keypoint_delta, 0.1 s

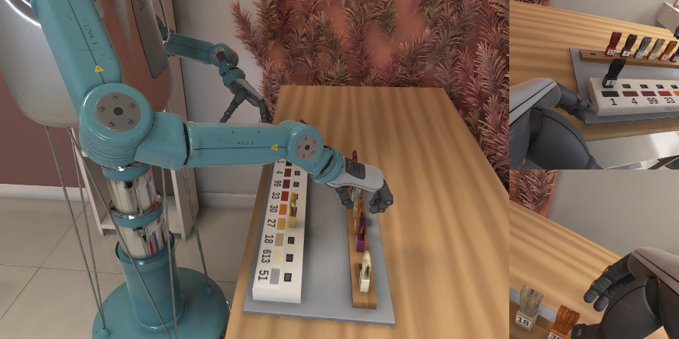R 189 508 670, 14 94 31, 98 -9 -17, 28, tips 15 26 124, 21 68 125, 4 68 125. L -44 522 1053, -24 60 -76, -96 -27 8, 96, tips 15 12 123, 21 -106 124, 4 -106 125. Base. Camera 620, -2 53 85, 100 3 0

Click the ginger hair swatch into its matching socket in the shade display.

R503531511514499497492501501t501510498i500493498m500498499 L500500500 B500500500
